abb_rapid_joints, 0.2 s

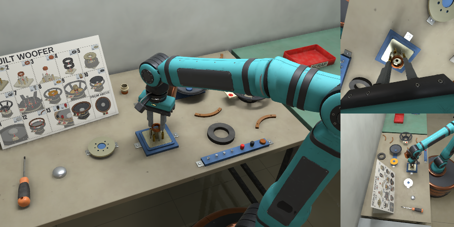R joints -38 -14 124 0 70 75, 405 267 77, 0 0 -100, 60 80 0, 33. Camera -450 467 901, 72 -21 -66, -25 -97 3
MoveAbsJ [-37.8,-13.7,123.9,0.0,69.8,74.5], vmax, fine, tool0;
g_MoveTo 33.3;

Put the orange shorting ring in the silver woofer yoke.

MoveAbsJ [-37.6,-13.7,124.6,0.1,68.8,74.4], vmax, fine, tool0;
g_MoveTo 0.0;
